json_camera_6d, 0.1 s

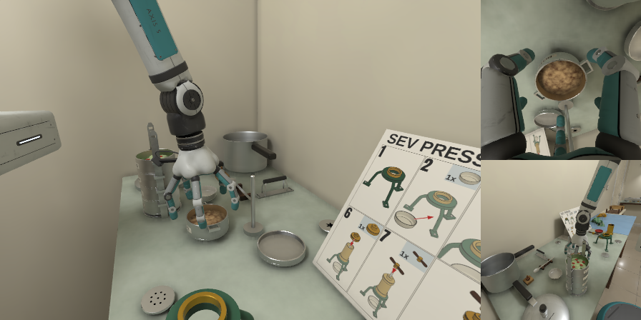R -86 107 612, 14 92 36, 92 -26 30, 134, tips 0 -75 147, 71 -23 147, 44 61 147, -44 60 147, -71 -24 147. Base. Camera 373, -2 -95 -33
{"arm": {"position": [-0.086, 0.107, 0.612], "rotation": [-0.370, -0.291, 0.882, 0.919, -0.255, 0.301], "gripper": 0.134, "thumb": [0.000, -0.075, 0.147], "index": [0.071, -0.023, 0.147], "middle": [0.044, 0.061, 0.147], "ring": [-0.044, 0.060, 0.147], "little": [-0.071, -0.024, 0.147]}, "base": [0.000, 0.000, 0.000]}

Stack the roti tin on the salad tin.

{"arm": {"position": [-0.085, 0.119, 0.617], "rotation": [-0.370, -0.291, 0.882, 0.919, -0.255, 0.301], "gripper": 0.121, "thumb": [0.000, -0.066, 0.147], "index": [0.066, -0.021, 0.147], "middle": [0.040, 0.055, 0.147], "ring": [-0.040, 0.055, 0.147], "little": [-0.065, -0.022, 0.147]}, "base": [0.000, 0.000, 0.000]}
